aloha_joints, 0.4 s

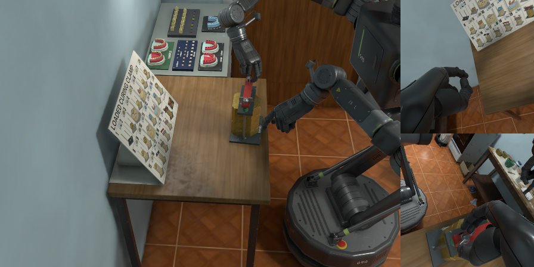R joints 110 36 -110 85 141 -71 -79, 457 -115 213, 0 -1 -100, -43 90 -1, 26, tips 14 26 124, 24 67 126, 7 69 126, -10 40 66, -21 39 60. L joints 98 62 -79 128 68 -85 66, 430 222 253, 0 0 -100, -100 0 0, 0, tips 33 -78 94, 29 -110 121, 6 -41 64, -10 -38 58, -22 -38 54. Torso joints 283. Base. Camera 804 1169 1219, -9 -71 -70, -99 15 -3
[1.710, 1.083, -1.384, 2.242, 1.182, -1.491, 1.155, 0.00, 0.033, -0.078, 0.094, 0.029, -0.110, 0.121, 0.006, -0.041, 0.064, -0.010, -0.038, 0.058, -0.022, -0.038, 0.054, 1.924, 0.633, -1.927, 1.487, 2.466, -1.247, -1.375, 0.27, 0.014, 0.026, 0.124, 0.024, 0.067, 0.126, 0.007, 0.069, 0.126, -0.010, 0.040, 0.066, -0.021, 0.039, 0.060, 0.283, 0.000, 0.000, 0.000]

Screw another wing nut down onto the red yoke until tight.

[1.709, 1.083, -1.385, 2.241, 1.181, -1.491, 1.156, 0.00, 0.032, -0.078, 0.094, 0.029, -0.110, 0.121, 0.006, -0.040, 0.064, -0.010, -0.038, 0.059, -0.022, -0.038, 0.055, 1.995, 0.717, -1.999, 1.642, 2.405, -0.999, -1.059, 0.12, 0.022, 0.029, 0.124, 0.024, 0.067, 0.125, 0.006, 0.063, 0.124, -0.010, 0.040, 0.066, -0.021, 0.038, 0.059, 0.283, 0.000, 0.000, 0.000]
